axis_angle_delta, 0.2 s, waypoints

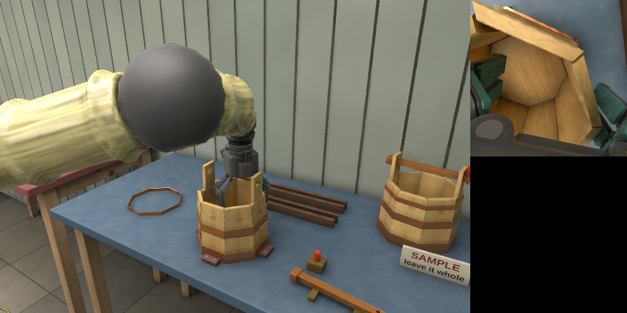R 763 -248 104, 0 -1 -100, 95 -31 0, 108. Camera 273 -903 563, 54 75 -37, 80 -59 -3

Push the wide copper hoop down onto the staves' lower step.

position: -0.2 0.2 -0.5; rotation: 0.37 -0.02 -0.93 0.5
